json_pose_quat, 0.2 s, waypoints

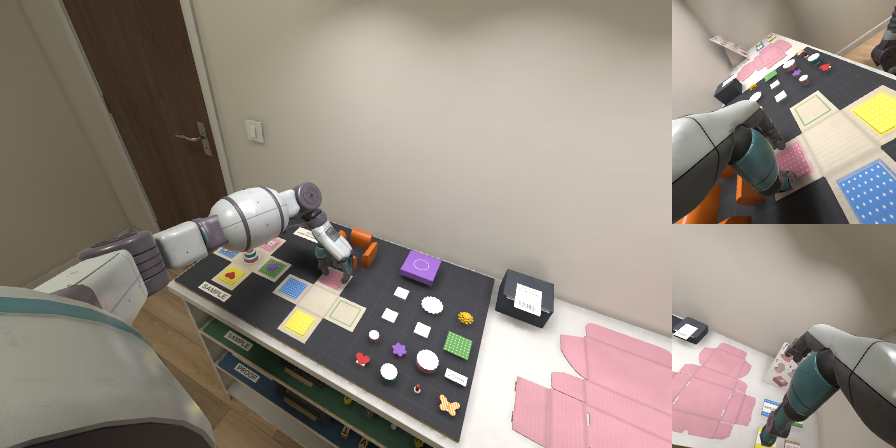R 631 -441 534, 0 0 -100, 100 0 0, 119, tips 21 -14 152, 30 130 154, 6 130 155. L 644 472 37, 0 0 -100, -17 99 0, 25, tips 21 -26 153, 22 -90 155, 9 -54 89. Base. Head 39 37. Camera 141 55 723, 62 51 -60, 63 -77 0
{"right": {"position": [0.631, -0.441, 0.534], "rotation": [0.000, -0.706, -0.708, 0.000], "gripper": 0.119, "thumb": [0.021, -0.014, 0.152], "index": [0.030, 0.130, 0.154], "middle": [0.006, 0.130, 0.155]}, "left": {"position": [0.644, 0.472, 0.037], "rotation": [0.001, 0.083, -0.997, -0.001], "gripper": 0.025, "thumb": [0.021, -0.026, 0.153], "index": [0.022, -0.090, 0.155], "middle": [0.009, -0.054, 0.089]}, "base": [0.000, 0.000, 0.000], "head": [0.687, 0.647]}

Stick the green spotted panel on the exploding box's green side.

{"left": {"position": [0.645, 0.465, 0.040], "thumb": [0.022, -0.026, 0.153], "index": [0.022, -0.089, 0.155], "middle": [0.009, -0.054, 0.092]}}
